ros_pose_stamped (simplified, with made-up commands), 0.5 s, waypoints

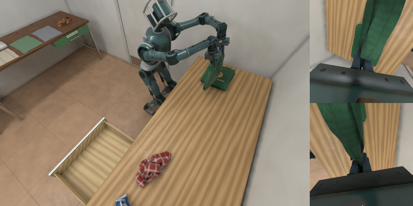R 591 -63 1134, 34 0 -94, 94 1 34, 9. L 593 130 1141, 35 -1 -94, -94 -1 -35, 9. Base. Camera 707 -1048 1902, -34 46 -82, 84 55 -4
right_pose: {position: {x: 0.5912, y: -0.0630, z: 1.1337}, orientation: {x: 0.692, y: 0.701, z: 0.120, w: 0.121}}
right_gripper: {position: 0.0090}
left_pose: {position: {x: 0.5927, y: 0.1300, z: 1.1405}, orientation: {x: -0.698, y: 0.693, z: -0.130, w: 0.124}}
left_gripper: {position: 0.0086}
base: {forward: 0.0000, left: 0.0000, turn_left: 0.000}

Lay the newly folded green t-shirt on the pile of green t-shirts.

right_pose: {position: {x: 0.5902, y: -0.0635, z: 1.1344}, orientation: {x: 0.692, y: 0.701, z: 0.120, w: 0.120}}
right_gripper: {position: 0.0052}
left_pose: {position: {x: 0.5917, y: 0.1295, z: 1.1415}, orientation: {x: -0.698, y: 0.693, z: -0.129, w: 0.124}}
left_gripper: {position: 0.0059}
base: {forward: 0.0105, left: 0.0079, turn_left: 0.000}
